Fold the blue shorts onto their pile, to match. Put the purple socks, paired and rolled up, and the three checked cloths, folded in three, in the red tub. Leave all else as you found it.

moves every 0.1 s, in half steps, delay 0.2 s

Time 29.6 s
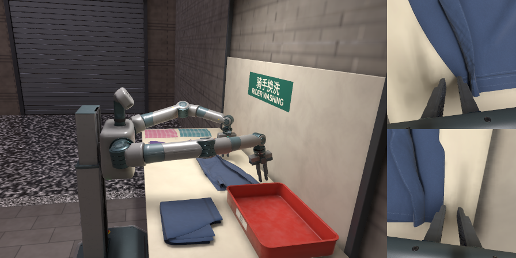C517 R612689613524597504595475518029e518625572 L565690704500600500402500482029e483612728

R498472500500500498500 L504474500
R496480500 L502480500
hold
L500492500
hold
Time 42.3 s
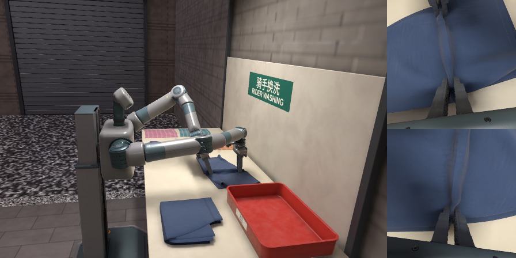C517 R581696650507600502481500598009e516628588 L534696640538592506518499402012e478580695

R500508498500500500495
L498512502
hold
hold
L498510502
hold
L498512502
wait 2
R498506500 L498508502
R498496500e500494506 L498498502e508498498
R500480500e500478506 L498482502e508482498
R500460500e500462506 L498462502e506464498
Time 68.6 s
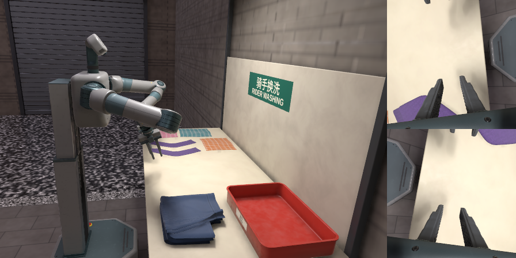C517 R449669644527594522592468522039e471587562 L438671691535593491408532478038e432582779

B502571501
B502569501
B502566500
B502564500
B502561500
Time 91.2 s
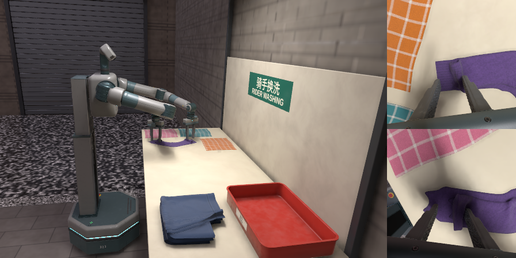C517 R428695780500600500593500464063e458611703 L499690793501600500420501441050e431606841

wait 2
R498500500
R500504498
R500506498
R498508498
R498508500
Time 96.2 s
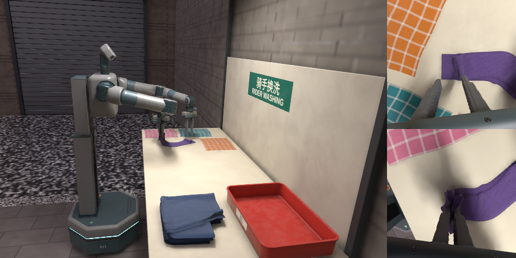C517 R442677771500600501597500475008e462597689 L496673798502599489429494430047e426599856

R536416460500482500500 L476438508482480500500
R538418458500480500500 L476440506482480500500
R540418456500480500500 L474444504482480500500
R540420454500482500500 L472446504482480500500
R540420452500482500500 L470448502482480502500
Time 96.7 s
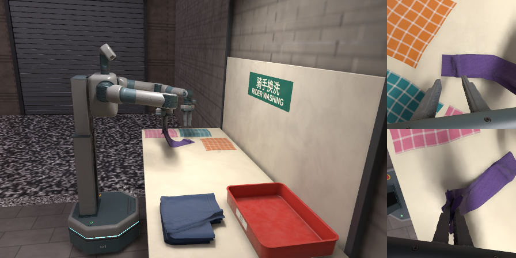C517 R449663764500600500599500485008e462586679 L492662800505598479438486423047e420596866

R538422450498482500500e492444450 L468446500482480502500
R537422448498480500500 L468448500480480500500
R537422448498482500500 L468448498480480500500
R535420448500482500500 L468450498480480500500
R533422446500482500500 L466450494482480502500
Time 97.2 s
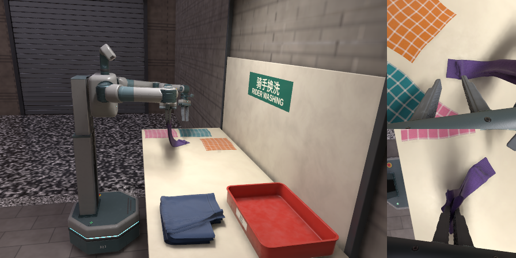C517 R457648754500600500600500498008e460575668 L487653800508594467449476417047e413596876

R531424444500480500500 L466452494478478504500
R529424442500478500500 L466450490476476506497
R527424442500478500500 L466452490472474508500
R527426440498478500500 L464452488470474508500
R527426440498478500500 L464454484470474508500
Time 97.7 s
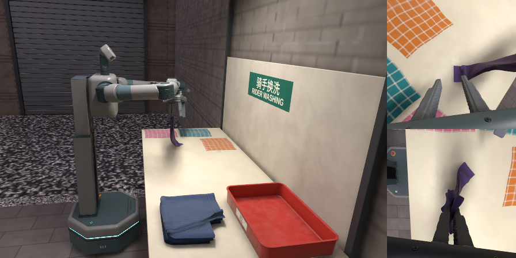C517 R464631742500600500599500513008e457568658 L480642799513588454465461415044e406596883

R527428438498478500500 L462452482470474508500
R525426436500478500500 L462454480470474508500
R523428434500478500500e478472456 L460454480470474510500
R521434438500480500500e478472458 L464458480472476508500
R517442446500484500500 L468462480476480508500
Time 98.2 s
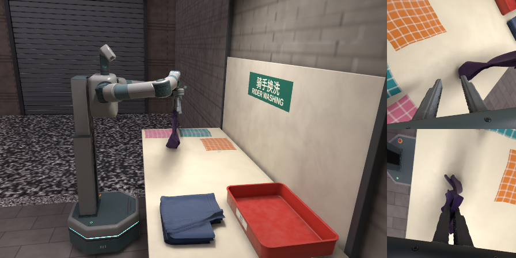C517 R470617730500600500596500527008e452562648 L473633796517578440483443420044e398598891

R514456458500488500500 L474472484482484506500
R510468468500490500500 L480480488486488504500
R506480480 L488486492
R500490490498496500500
R498494496
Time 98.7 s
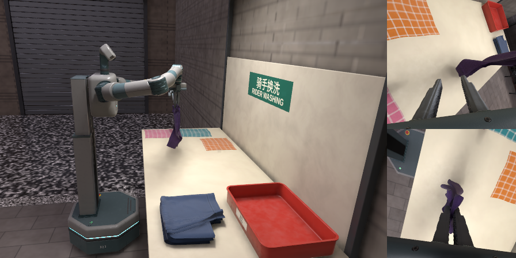C517 R473608722500600501593500536008e449559642 L468628793522571433494433426044e392599894

hold
hold
hold
hold
hold
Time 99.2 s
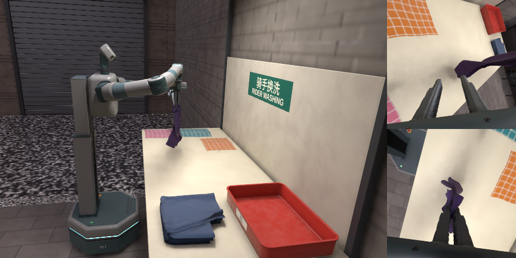C517 R473608722500600500593500537008e449558642 L468628793522571433494432427044e392599894

hold
hold
L496498498498500502500
L492496494496500504500
L488494486494500506500
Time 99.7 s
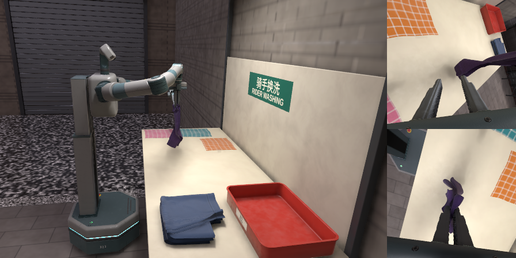C517 R473608722500600500593500537008e449558642 L468628793522571433494432427044e392599894

L482490478490498510500
L476488470486498514500e506500496
L470484464482498518500e506498496
L466478458478498524500e506500496
L460472452474496528500e506506494
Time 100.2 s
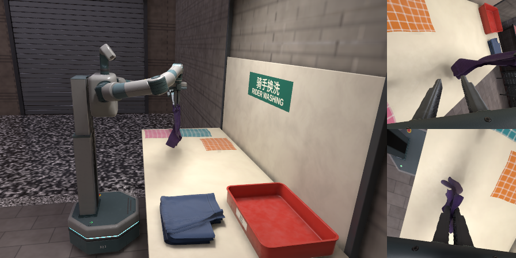C517 R473608722500600500593500537008e449559642 L465626790518568429499428431044e392599894

L455466446470496534500e506508494
L451462442468496538500e506510494
L449456442466494544500e506510494
L447448441464494548500e508510492
L447440443463494554500e508510492
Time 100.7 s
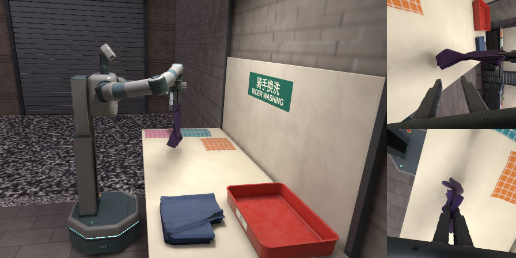C517 R473608722500600500593500537008e449558642 L457620779505554416520417448044e393600893

L449432442461494558500e510506492
L451426444459494564500e510506492
L456420448459494568500e510510490
L462416452459494574500e510510490
L470412458461494580500e510512490
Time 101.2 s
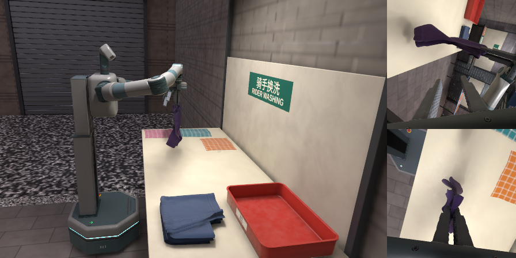C517 R473608722500600500593500537008e449559642 L447607768492530405556422471044e394601893

L478410462461494584500e510512490
L488408468461496590500e510512490
L500410474463496594500e510516488
L510416480463498598500e510516488
L522422486465498600500e510514488
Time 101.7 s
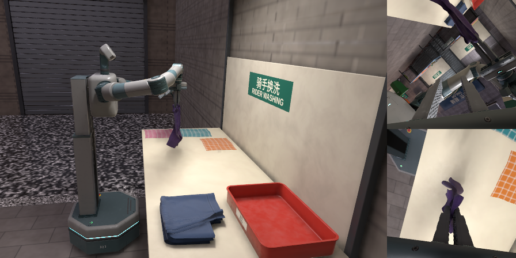C517 R473608722500600500593500537008e449558642 L443592761488501401589456489044e396602891

L530432490465500602500e510514488
L540440494467502604500e510510490
L548454496469504608500e510514488
L554466495471506608500e510514488
R498498500 L558480495471508610500e510514488
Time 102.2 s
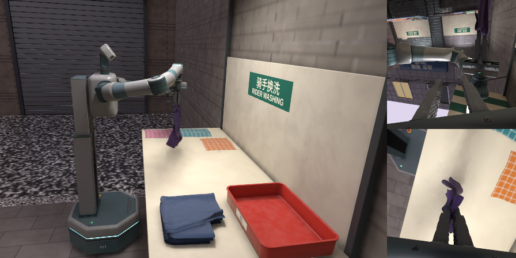C517 R473608722500600500593500537008e449558642 L449578758498472404597521492044e397604889

L560494495473510610500e510512488
L562510495473510610500e510512488
L560522493475512610500e508508492
L554534491477512608500e508510490
L548544488477514606500e508508492
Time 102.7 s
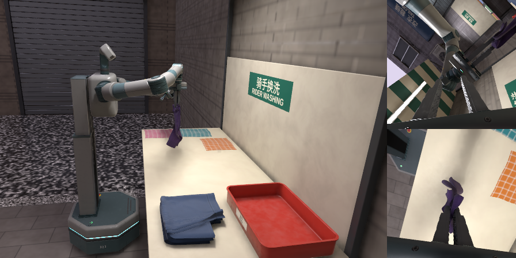C517 R473608722500600500593500537008e449558642 L461575757519461410556580477044e399606887

L542552486479514604500e508510490
L534558484479514602500e508508490
L526564482481514598500
L516568480481514594500
L508570478483516590500e508504492
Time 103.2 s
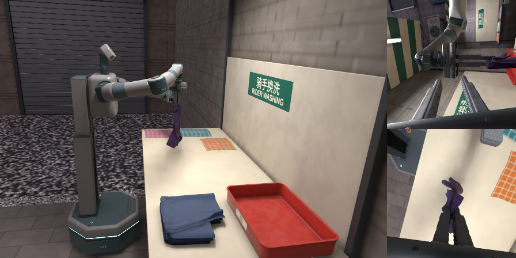C517 R473608722500600500593500537008e449558642 L470585755537468413488592462044e400608886

L500568478483516586500e510498492
L496564476485514582500e510494494
L490560476487514578500e508496496
L484558476489514574500
L478552476489512568500
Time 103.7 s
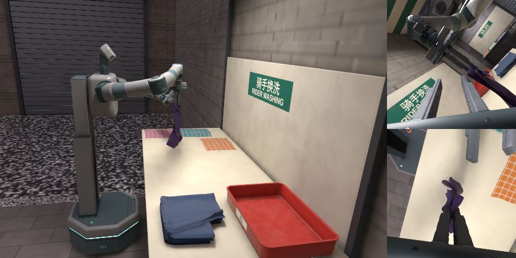C517 R473608722500600500593500537008e449558642 L472600750543484411431558456044e401610884

L476548478491512562500
L474542478491510554500
L476536482492510548500
L476530484492508542500
L478524486494506536500
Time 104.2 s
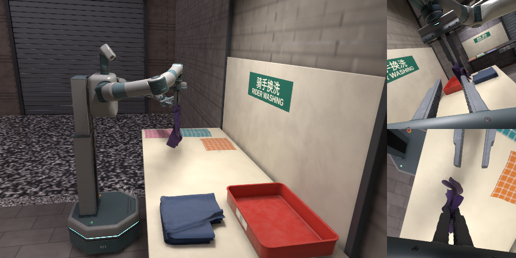C517 R473608722500600500593500537008e449559642 L468610747540495408411521460044e402609884

L480518486496506530500
L482512488496504524500
L486508492498504516500
L490504496498502510500
hold
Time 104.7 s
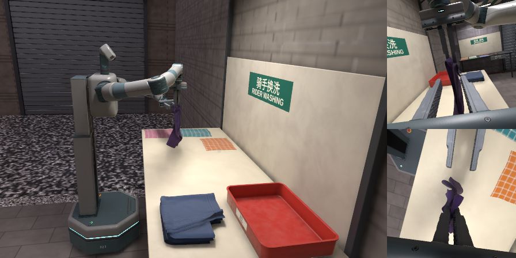C517 R473608721500600500593500537008e449559642 L465614744537500407407501463044e403608883

hold
L496498498
hold
hold
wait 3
L494496498
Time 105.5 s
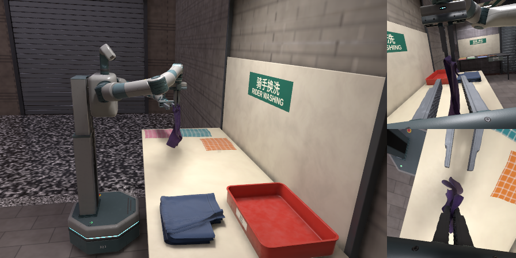C517 R473608722500600500593500537008e449559642 L465614744536500407407499464044e402609883

L494496496
hold
hold
hold
R494498506 L496498498500500500503
R492498514 L496498498500500500508
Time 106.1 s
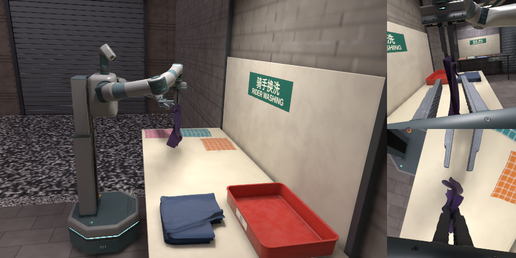C517 R473608722500600500593500537008e449559642 L465614744536500407407499464044e403608883

R488498526
R484500534 L496496500500500500505
R482500540
R480500542 L496496500500500498505
R480498542
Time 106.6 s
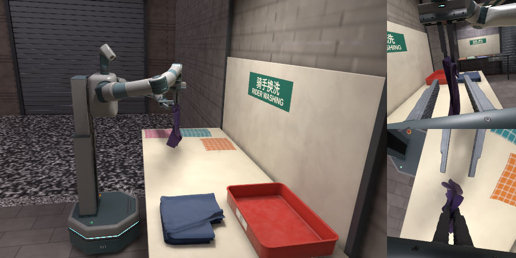C517 R471608726500600500593500537008e451558646 L465614744536500407407499464057e403609883

R480498542
R480498542502500500500
R480500542
R482500542
R482500542
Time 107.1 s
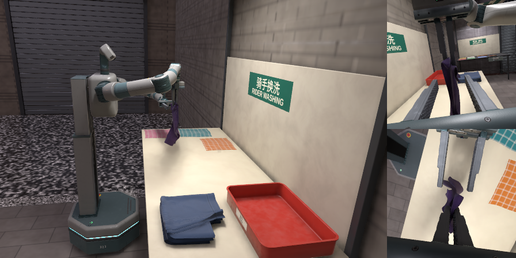C517 R468608735500600500593500537008e453557653 L465614744536500407407500464062e402609883

R482500542
R480500542
R480500542e510492540
R480498540
R482498538
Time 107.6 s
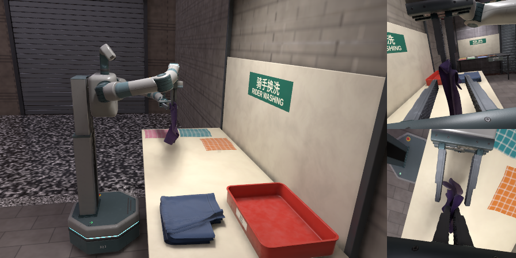C517 R465609743500600500593500537008e455556660 L465614744536500407407500464062e402609883

R484498532
R488500526
R490498518
L496498496
hold
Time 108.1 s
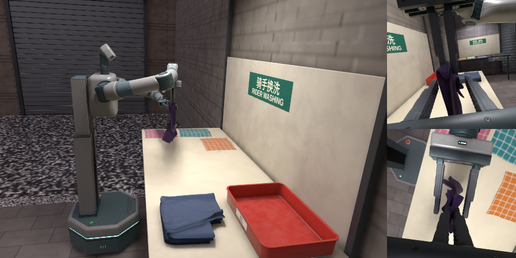C517 R463609749500600500593500536008e457555666 L465614744536500407407500464062e402610883

hold
R498498500
hold
hold
hold
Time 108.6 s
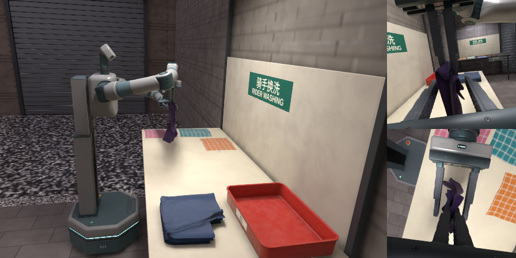C517 R462609750500600500593500537008e457555666 L464614744536500407407500464062e402610883

hold
hold
hold
L496498498500500500484
L496498498500500502469
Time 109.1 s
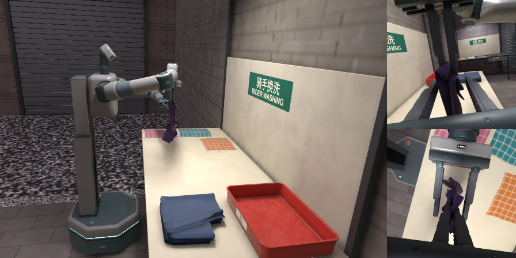C517 R462609750500600500593500537008e457555666 L464614744536500407407500464062e402610883

hold
L496496496500500502484
hold
L496496496502500500485
hold
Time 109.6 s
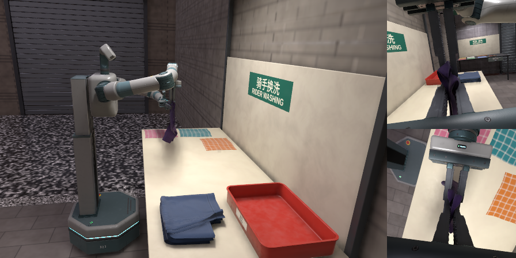C517 R462609750500600500593500537008e457555666 L464614744536500407407498464015e403609883

hold
hold
hold
hold
hold
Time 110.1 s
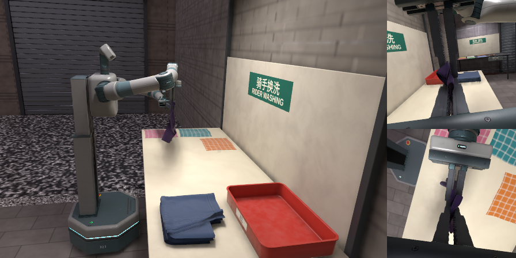C517 R462609750500600500593500537008e457555666 L464614744536501407407499464006e403607883

hold
hold
hold
hold
hold
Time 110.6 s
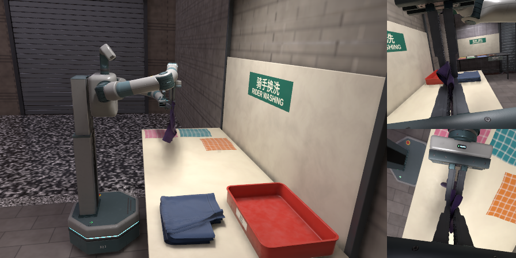C517 R462609750500600500593500537008e457555666 L464614744536501407407499464006e403607883

R496496498500500498524
R496492498498500498540
R498480494
R500468490500502500518
R504456484500502500500
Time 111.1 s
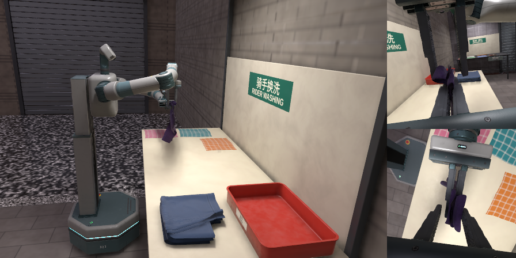C517 R462607750500600500593500537062e457554666 L464614744536501407407499464006e403607883

R506450480500500500513
R506450476 L496498496
R506454474500500500511
R508460470e484468478
R510464466500500500508e478460472
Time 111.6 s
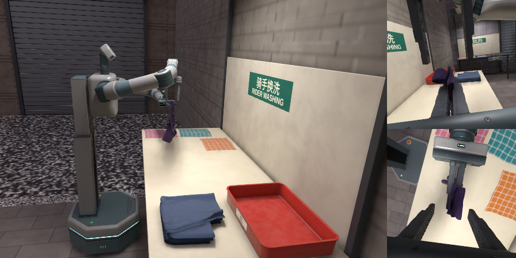C517 R464599746500600500593500536088e455550664 L464614744536501407407499464006e403607883

R510470464e480466472
R510476466500500500504e484478474
R508482472e492494480
R508488478e496500486
Re498500494
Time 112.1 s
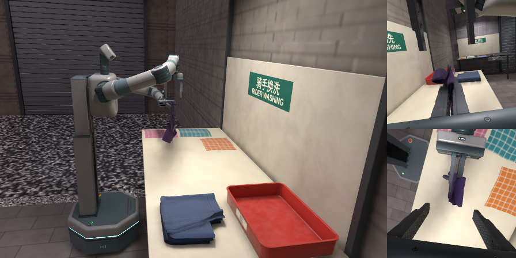C517 R466594739500600500593500536100e451544658 L464614744536501407407499464006e403607883

hold
hold
hold
hold
hold
hold
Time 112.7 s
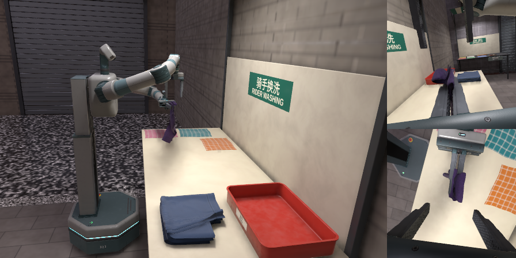C517 R467593738500600500593500536100e451544657 L464614744536501407407499464006e403607883

L496496498500500498500
L496496498502500494500
L496496498504500488500
L494496496506500482500
L494498496510500476500
L492498496512502468500
L492496496518502456500e498512496
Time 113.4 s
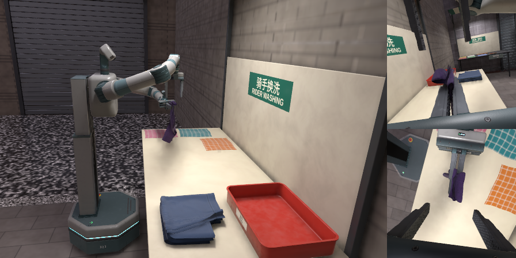C517 R467593738500600500593500536100e451544657 L464614744536500407407507464006e403607883

L494496496518502454500e494522496
L494494496518500450500
L494498496519500448500
L492498496521500440500
L492498496525500434500
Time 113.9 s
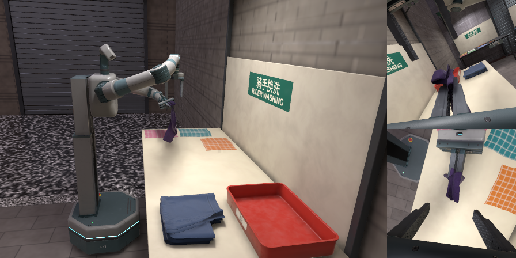C517 R467593738500600500593500536100e451544657 L464614744535500406414539468006e402611883

L494496496527500430500
L494496496527500430500
L496498496527500430500
L496500496525500432500
L498500498525500434500
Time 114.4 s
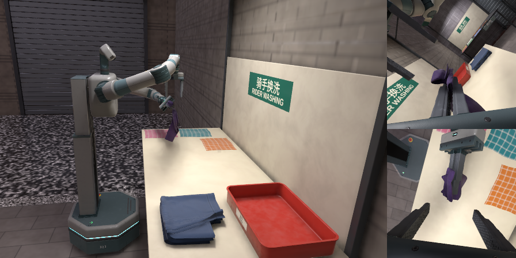C517 R467593738500600500593500536100e451544657 L464614744535500406442578478006e402612883

L498498498523500440500
L498498500521500446500
L498498500518498452500
L498498500516498458500
L500498500514498464500
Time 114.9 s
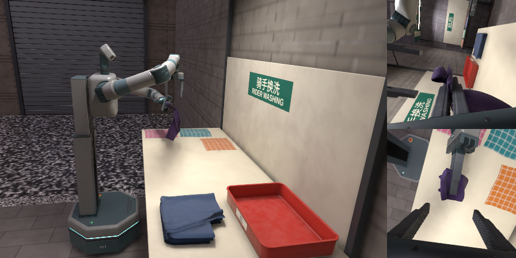C517 R467593738500600500593500536100e451544657 L464614744536500407478597492006e402612883

L500498500512500472500
L500496500508500478500
L498496498506500484500
hold
hold
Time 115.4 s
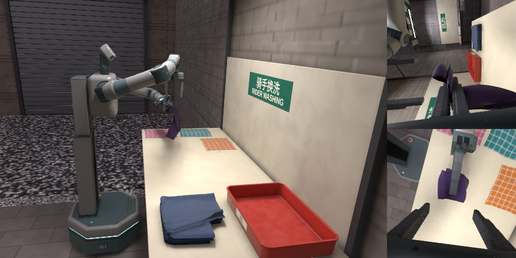C517 R467593738500600500593500536100e451544657 L464614744536500407497600499006e402612883

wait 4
L498498500500500498500
L498498500504500492500
L498498500508500482500
L498498500512500470500
L496500498516500458500
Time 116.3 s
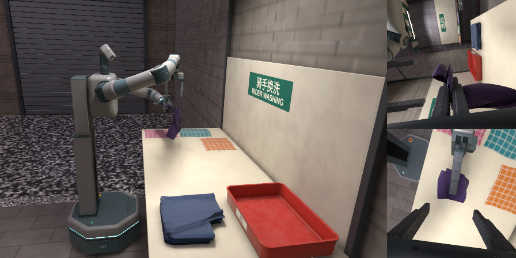C517 R467593738500600500593500536100e451544657 L464614744536500407501600500006e402612883

L498500498521500444500
L496498498527500430500
L498498500533500414500
L496498500539500402500
L498498500543498392500
